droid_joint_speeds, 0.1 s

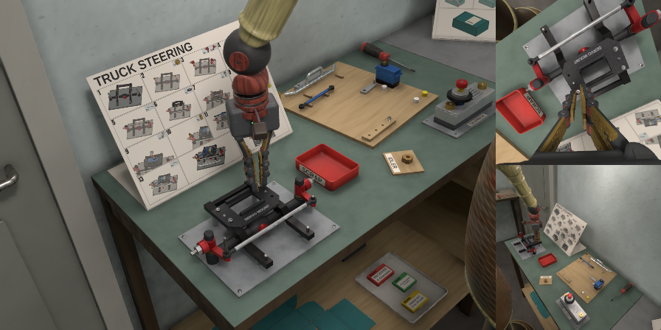R joints -36 31 39 82 0 29 57, 498 341 957, -1 0 -100, 37 93 0, 8. Torso joints 415. Base. Camera -200 773 1621, 68 -40 -61, -55 -83 -7

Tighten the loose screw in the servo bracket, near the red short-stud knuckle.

[-0.02, 0.01, -0.01, -0.02, -0.03, 0.02, -1.70, 0.90, 0.000, 0.000, 0.000, 0.00]
